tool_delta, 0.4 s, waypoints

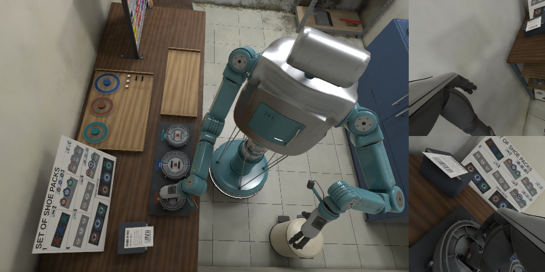R -59 1146 214, -5 100 0, -100 -5 2, 3, tips 17 33 106, 18 57 108, 6 45 63. L 429 906 66, 0 100 0, 52 0 86, 96, tips 15 12 123, 21 -106 124, 4 -106 125. Base. Camera 1176, 8 90 42, 100 -9 0

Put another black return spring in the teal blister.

R500501491500500500502t500500500i499505500m500499505 B500500500
